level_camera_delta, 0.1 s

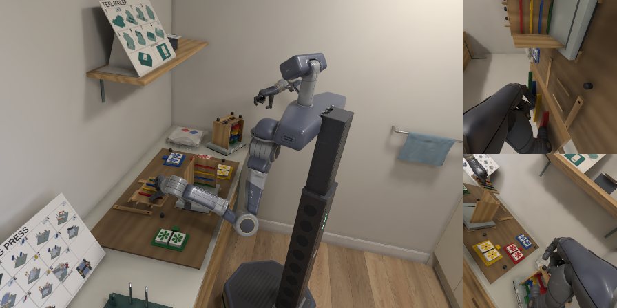R 236 668 1805, -25 97 -6, -95 -26 -20, 32, tips 16 15 109, 15 80 109, 6 44 74, -10 40 66, -22 39 59. L -253 862 1157, -73 67 16, -21 0 -98, 24, tips 16 -21 107, 16 -75 108, 6 -45 62, -10 -43 56, -22 -42 51. Base. Camera 1024, 5 48 88, 100 -9 0

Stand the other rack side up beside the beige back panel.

R500500500500500500501t500499500i500500500m500500500r500500500l500500500 L501499500500500500485t501478491i504522490m500500500r500500500l500500500 B500500505
